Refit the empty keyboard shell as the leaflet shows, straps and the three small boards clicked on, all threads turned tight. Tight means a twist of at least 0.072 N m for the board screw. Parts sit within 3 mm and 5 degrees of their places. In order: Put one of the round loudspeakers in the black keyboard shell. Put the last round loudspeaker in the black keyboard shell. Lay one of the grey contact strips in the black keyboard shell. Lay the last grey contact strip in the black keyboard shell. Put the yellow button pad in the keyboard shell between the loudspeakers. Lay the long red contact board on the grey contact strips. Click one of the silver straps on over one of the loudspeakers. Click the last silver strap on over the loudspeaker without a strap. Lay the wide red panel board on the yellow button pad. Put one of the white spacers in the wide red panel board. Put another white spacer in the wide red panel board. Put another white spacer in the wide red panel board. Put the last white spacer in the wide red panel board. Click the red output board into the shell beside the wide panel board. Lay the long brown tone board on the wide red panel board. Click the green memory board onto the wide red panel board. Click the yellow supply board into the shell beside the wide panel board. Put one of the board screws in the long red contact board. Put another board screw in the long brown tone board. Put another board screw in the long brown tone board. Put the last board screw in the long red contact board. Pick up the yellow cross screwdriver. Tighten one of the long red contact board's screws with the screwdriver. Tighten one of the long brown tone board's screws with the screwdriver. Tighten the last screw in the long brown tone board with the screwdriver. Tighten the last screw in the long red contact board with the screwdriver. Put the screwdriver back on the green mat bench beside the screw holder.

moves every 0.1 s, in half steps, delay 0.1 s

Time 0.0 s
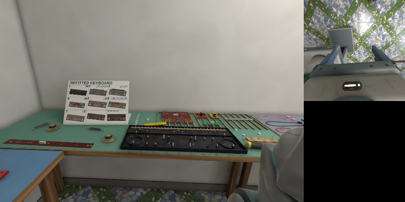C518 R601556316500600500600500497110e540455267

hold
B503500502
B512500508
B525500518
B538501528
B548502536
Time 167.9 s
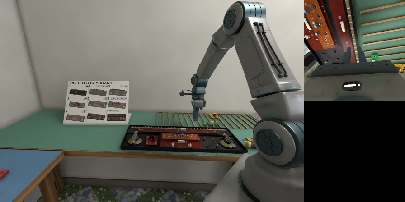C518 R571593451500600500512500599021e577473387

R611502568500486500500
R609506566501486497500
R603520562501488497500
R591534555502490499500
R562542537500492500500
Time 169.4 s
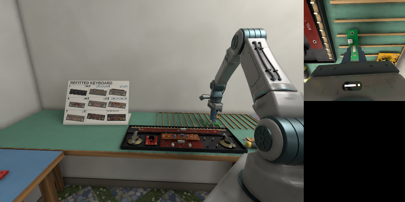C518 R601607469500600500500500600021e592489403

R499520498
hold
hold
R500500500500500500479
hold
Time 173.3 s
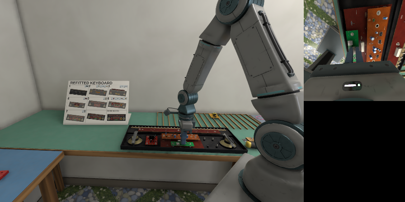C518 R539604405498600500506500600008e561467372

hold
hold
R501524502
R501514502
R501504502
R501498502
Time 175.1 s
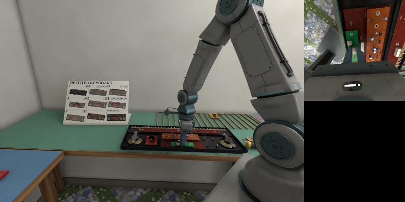C518 R539603405499600500506501600015e562466370

R530442535e532478467
R556448566
R575464592500502500500
R584482601499502498517
R587494605499502498500
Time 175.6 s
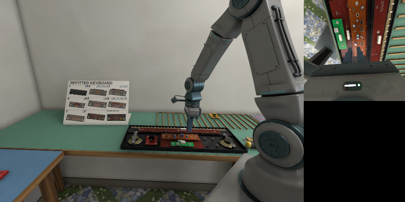C518 R553592422498600500507500600031e571464370

R588498607
R588498607502502499500
R588500607
R586500607502502499500
R588500607
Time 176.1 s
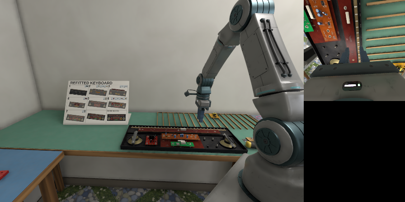C518 R575592448499600500508500600032e579472385

R587498605499502498500
R587498605
R585500605501502497500
R586500607
R585500605502502499500
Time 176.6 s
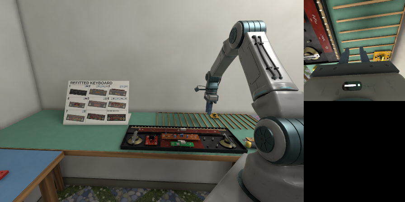C518 R597592475500600499509501600032e589486401

R585502603502502499500
R582514600502502499500
R573526592502502499500
R552538565
R528540537
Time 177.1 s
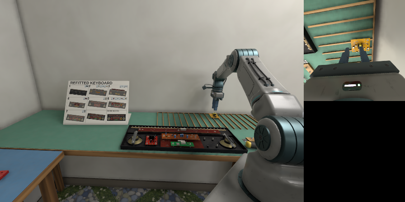C518 R616598498500600499511501599032e599510415

R509526516
hold
hold
hold
hold
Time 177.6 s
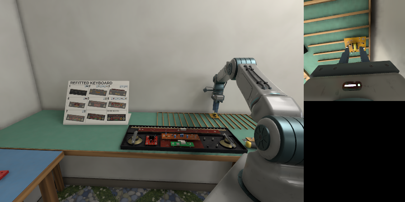C518 R617601500500600500511500599032e600515417

hold
R501510502
R499522503
R499530503
R499526503
R500516500
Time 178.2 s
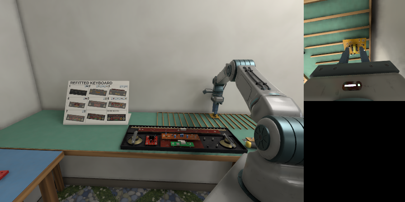C518 R617606500500600500511500599032e600517418

hold
hold
R500500500500500500468
hold
hold
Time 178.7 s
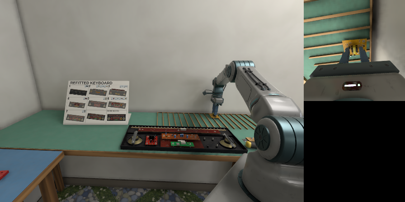C518 R617607500500600500511500599021e600518418

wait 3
R499480498
R498456494
R488428474
R478420448
R462432420500498500500
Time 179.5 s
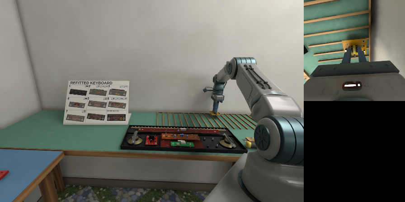C518 R616597497500600500511500599020e598506413

R454458399
R448482386
R446494381497498499500
R445500379
R445502379498498501500
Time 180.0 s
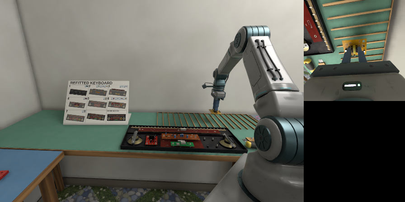C518 R604589471501600501509499600020e591480395

R446502381e469438428
R446502381500498500500
R446502381500496500500
R448502380
R448506382498498501500
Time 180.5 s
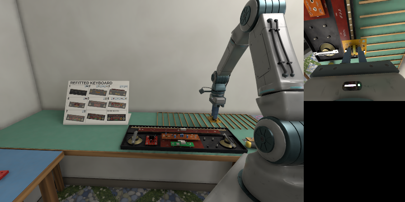C518 R590589441500600501507499600020e585466376

R446512387
R451528396498498501500
R459542410
R473552439
R484548469
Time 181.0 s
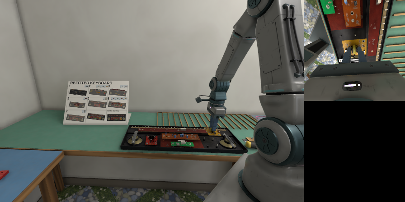C518 R578595415500600501506499600020e581462367

R495530491
hold
hold
hold
hold
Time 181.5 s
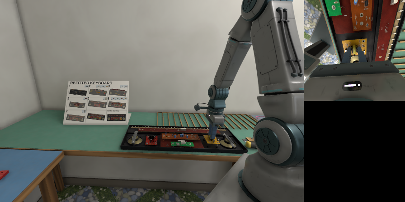C518 R577600413500600500506500600020e580463370

R500510500
R498522501
R498528501
R498528501
R500528500
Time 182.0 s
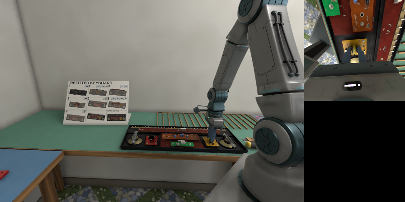C518 R576605413500600500506500600020e579466375

R501530502
R501530502
hold
hold
R501522502
R501514502
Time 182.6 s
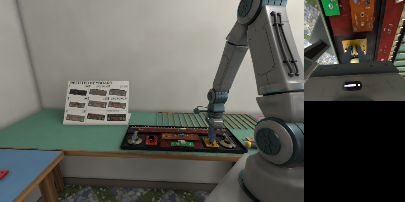C518 R576605413500600501506499600020e579466375

R501504502
R500498500
R500496500
hold
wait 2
R501498502500498500510
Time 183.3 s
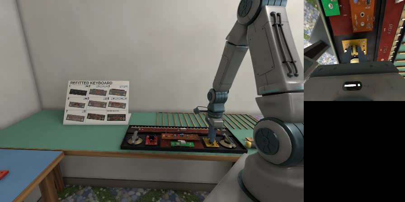C518 R576605413500600501506499600020e579466375

R501498502500498500507
R500500500
hold
hold
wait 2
R504478499
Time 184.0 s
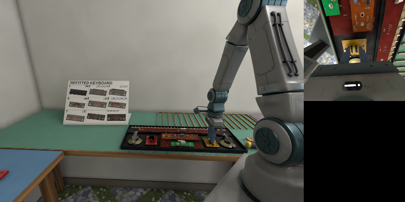C518 R576605413500600501505499600027e580466375

R515454502500502500500
R556444505500506500500
R599454509500510500494
R631472511498512501500
R640486513500512500500
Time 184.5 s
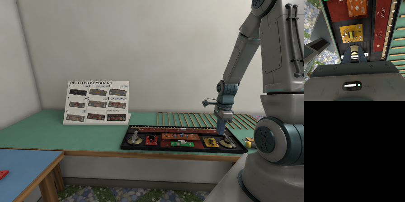C518 R593594415500600500511500599021e587461366

R643496514499512498500
R643500514499512498500
R643500514500512500500
R643500514500512500500
R645500513499512498500
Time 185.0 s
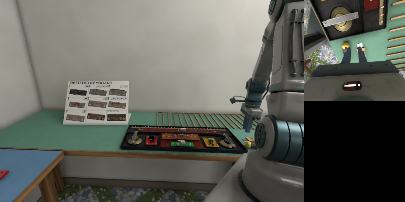C518 R629594418500600500521500598021e602465370

R640504513499512498500
R634514513500512500500
R621528512502512499500
R587542509
R548546506499504498500
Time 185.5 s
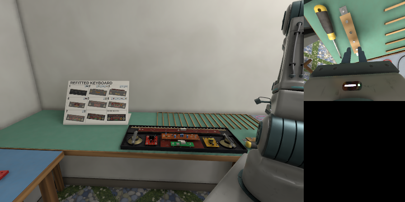C518 R660599420500600500531500595021e619474377

R516532503
hold
R500500500502500499500
hold
hold
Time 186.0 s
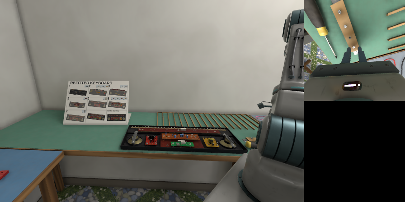C518 R663603421500600500531500595021e621477379

R497512499
R499522496
R499528496
R500524500
R498516501
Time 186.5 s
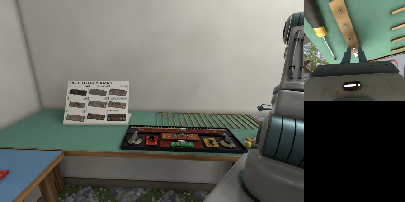C518 R662608420500600500531500595021e623479381

hold
R500500500
R500498500500500500479
hold
hold
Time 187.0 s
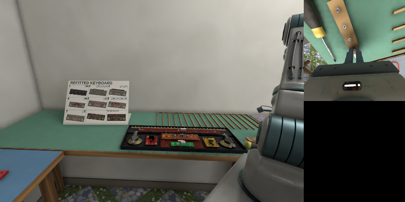C518 R662608420500600500531500595008e623479381

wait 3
R500480500
R496456501500502500500
R475430506500514500500
R447420510500528500500
R414434519500544500500
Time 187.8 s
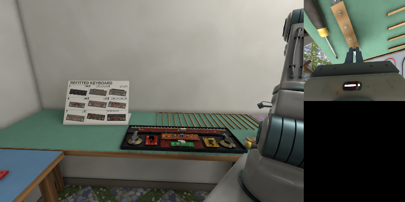C518 R659599421500600500537500593008e616473377

R391460526500558500500e413470498
R377486530501566502500e414482508
R372496532501568502500
R371500530499568503500
R371500530499568503500
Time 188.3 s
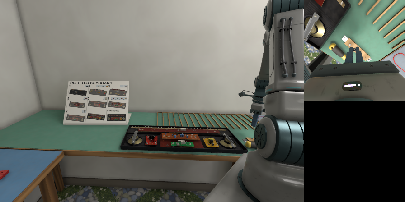C518 R631591428501600500578499562008e595468377

R374502531501568502500
R375506529501568502500
R381516527500566500500
R391528526500558500500
R424538520500540500500
